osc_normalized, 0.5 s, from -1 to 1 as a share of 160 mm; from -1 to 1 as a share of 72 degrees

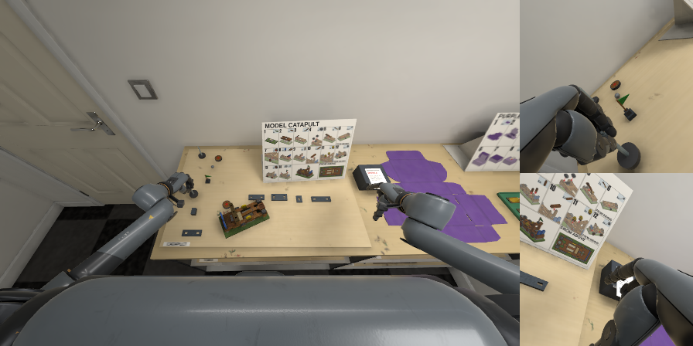R 390 -423 183, 1 0 -100, 97 -25 1, 71, tips 16 -13 122, 29 106 123, 6 43 75, -13 41 67. L 497 313 99, 16 -3 -99, -97 17 -17, 0, tips 17 -41 123, 24 -56 125, 6 -51 124, -13 -41 59. Base. Head 0 56. Camera 121 0 773, 56 0 -83, 0 -100 0

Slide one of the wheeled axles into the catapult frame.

[0.034, 0.211, -0.037, 0.050, -0.010, 0.004, -0.04, 0.002, 0.103, 0.011, -0.011, -0.090, 0.012, 0.000, 0.006, -0.002, 0.000, 0.000, 0.000, -0.032, -0.157, 0.090, -0.086, 0.020, 0.013, 1.00, 0.000, 0.000, 0.000, 0.000, 0.000, 0.000, 0.000, 0.000, 0.000, 0.000, 0.000, 0.000, 0.000, 0.000, 0.000, 0.000, 0.000]
